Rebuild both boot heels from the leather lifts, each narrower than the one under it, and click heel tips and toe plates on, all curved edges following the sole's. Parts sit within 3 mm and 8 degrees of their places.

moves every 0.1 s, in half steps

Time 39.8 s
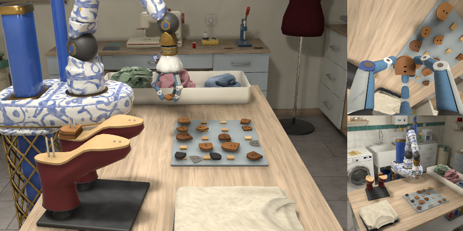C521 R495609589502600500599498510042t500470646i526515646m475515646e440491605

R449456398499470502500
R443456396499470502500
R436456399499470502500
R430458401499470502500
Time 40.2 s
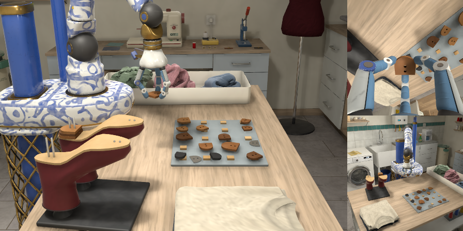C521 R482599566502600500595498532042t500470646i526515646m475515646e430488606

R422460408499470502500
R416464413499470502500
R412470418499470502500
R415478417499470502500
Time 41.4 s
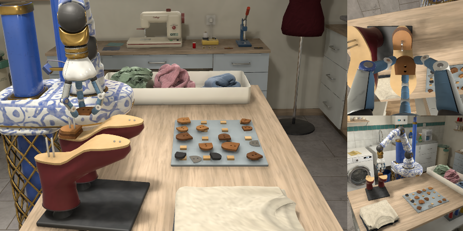C521 R436594514501600500564499577042t500470646i526515646m475515646e422493585

R490500487
R498500496
R498500499497500500500
R500500500
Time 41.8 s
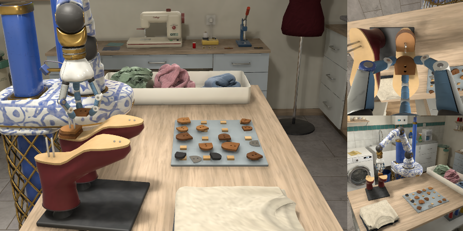C521 R435594513501600499564500577042t500470646i526515646m475515646e422494584

hold
hold
hold
R485500503i484492494m515490494
R467504507499500502500
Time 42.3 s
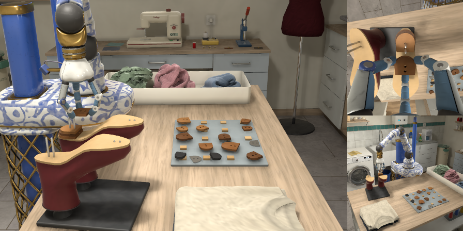C521 R434594513501600499564500577042t500470646i526515646m475515646e422494584

R457508510498500503500
R458512508499500504500
R474514505
R490516500
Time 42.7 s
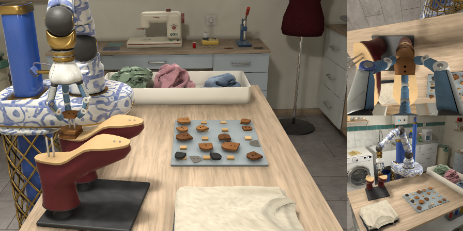C521 R426597515499600498564502577042t500470646i525515646m474514646e420493585

R497524500
R500530500
R501530498
R500528500t500509497i489493496m512494496
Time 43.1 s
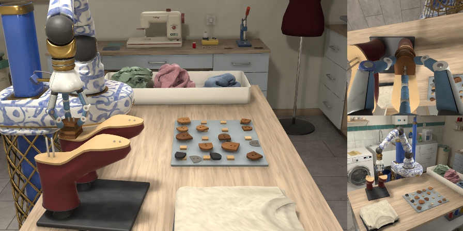C521 R426603514498600498564502577042t500471646i525515646m474514646e421494582

R500518500t500503499i496498499m504498499
R500506500t500499500i501500500m499500500
Rt500499500i501501500m499500500
Rt500498500i501501500m499500500
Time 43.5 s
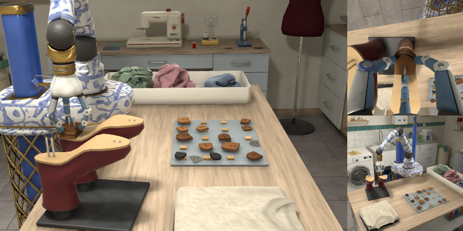C521 R426605514498600498564502577046t500469646i527516646m473515647e421495581

Rt500498500i502501500m498501500
Rt500497500i503502500m497502500
R500500500
R500498500i502501500
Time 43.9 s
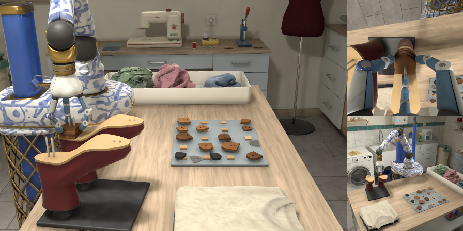C521 R426605514498600498564502577052t500466646i529517646m470517647e421495581

R500484500t500499500
R502466501i501500500
R513442510
R530424520500504500500
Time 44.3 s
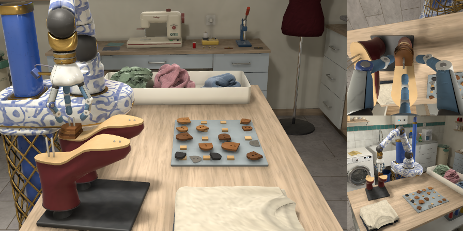C521 R428595516498600498564503577054t500465646i530518646m470517647e421493586

R561440542500514500500
R589472561500522500500
R602492570501526498500
R605500573503530500500t500501500i499499500m501500499
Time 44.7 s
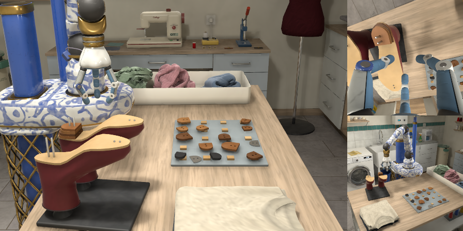C521 R447589529499600497576503565054t500465646i530518646m470517647e423489597

R605510573503530500500t500503500i497498500m505498499
R604522572501530498500t500501500i499499500m501500500
R602530570501530498500
R601536569501530498500
